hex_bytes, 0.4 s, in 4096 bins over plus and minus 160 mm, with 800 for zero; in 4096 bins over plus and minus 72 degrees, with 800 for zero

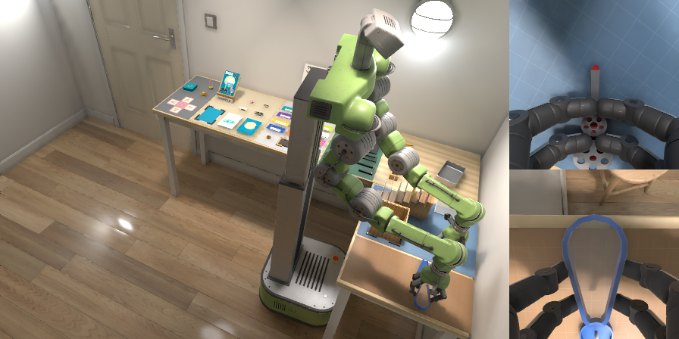R 661 1243 704, 0 100 0, -91 0 42, 43, tips 18 -28 146, 18 31 146, -18 23 146, -18 -21 146. L 843 1288 929, 0 100 0, 100 0 9, 0, tips 18 8 130, 18 -5 130, -18 -9 132, -18 9 133. Base. Camera 1301, 2 68 74, 100 -3 0

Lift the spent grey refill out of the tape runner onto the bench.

800800800800800800C6D800800800800800800800800800800800800800800800800800800C658008B78148007208148007258158008DB814800800800
